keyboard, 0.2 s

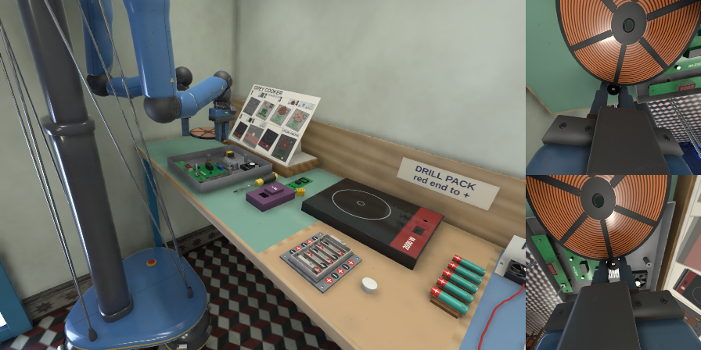R -150 324 1023, -1 100 0, 70 0 72, 22. L -310 323 1062, -1 100 1, 28 1 -96, 22. Base. Camera 1295, 3 43 90, 100 -7 0

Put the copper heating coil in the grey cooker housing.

R> d13 s29 e7 x22 L> d18 s10 e7 x22
